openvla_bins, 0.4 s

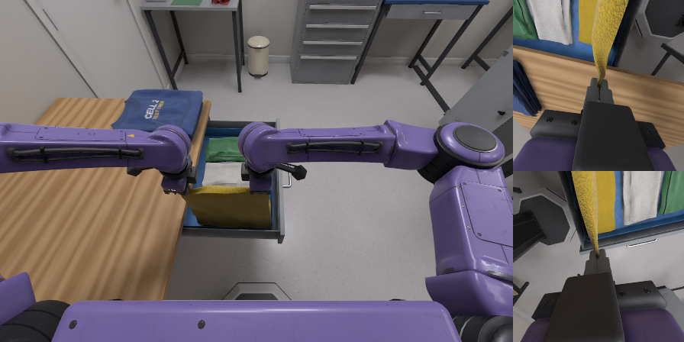R 10 50 582, 0 47 88, 3 -88 47, 4. L -208 52 596, -15 47 87, -4 88 -48, 6. Base. Head 0 56. Camera 1481, 0 -56 -83

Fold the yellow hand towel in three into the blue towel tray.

128 132 130 126 127 127 0 128 132 130 127 127 127 18 128 128 128 128 128
